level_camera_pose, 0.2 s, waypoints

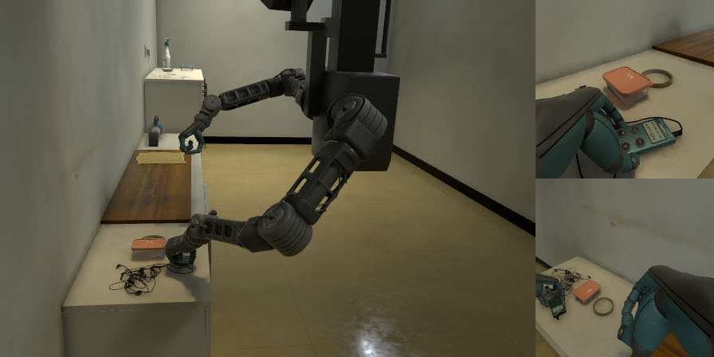R -261 439 1777, 18 90 -39, -91 0 -43, 0, tips 16 41 104, 20 51 106, 6 44 66, -10 42 59. L -244 700 1443, 8 88 47, 99 -1 -15, 24, tips 16 -20 124, 16 -75 125, 6 -44 67, -10 -40 59. Base. Camera 715, 1 28 96, 100 -4 0
R435610694518590461409500457000t500500500i500500500m500500500r500500500 L439675611508588547599499485024t500500500i500500500m500500500r500500500 B500500500

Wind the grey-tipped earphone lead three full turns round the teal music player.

R435610694518590461409500458000t502508495i502493495m500500497r500501497 L439674611508588546599499485010t502474493i503527493m500500498r500499498
